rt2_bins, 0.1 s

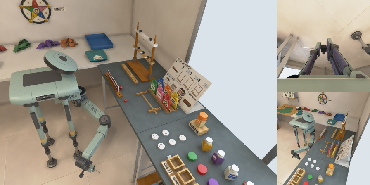R 180 -536 340, 27 21 -94, -62 79 0, 17. Base. Camera 86 -1321 1772, 39 68 -62, 90 -43 9

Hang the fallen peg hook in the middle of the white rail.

0 128 128 132 128 128 128 255 128 128 128
